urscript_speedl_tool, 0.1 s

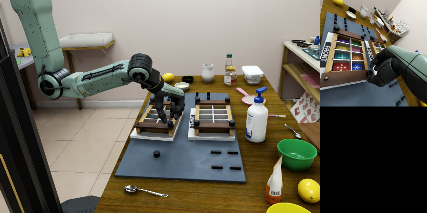R 4 468 892, 0 100 0, 76 0 65, 27, tips 19 33 149, 31 79 150, 8 80 150, -13 49 75. Base. Camera 577, -3 43 90, 100 7 0

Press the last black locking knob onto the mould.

speedl(in_tool([-0.046, -0.107, -0.037, 0.00, -0.02, -0.18]), a=5)
rq_move(196)
set_thumb([-0.004, 0.015, -0.002])
set_index([0.000, 0.000, 0.000])
set_middle([0.000, 0.000, 0.000])
set_ring([0.000, 0.000, 0.000])
set_base([0.000, 0.000, 0.00])
